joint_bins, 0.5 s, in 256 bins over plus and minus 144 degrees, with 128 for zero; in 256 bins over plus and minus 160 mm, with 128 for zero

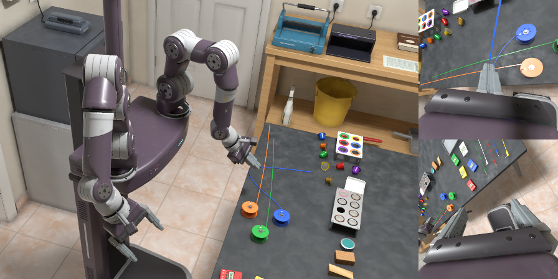R joints 64 11 9 126 44 47 101, 289 -398 1106, 43 27 -86, -24 -88 -40, 94. L joints -10 7 65 111 -143 45 -39, 391 225 949, 59 32 -74, -7 -89 -44, 0. Torso joints 788. Base. Camera 722 -1111 2082, -29 74 -60, 90 42 8

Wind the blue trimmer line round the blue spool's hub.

128 129 126 129 128 128 128 255 130 129 134 119 122 127 129 1 128 128 128 128
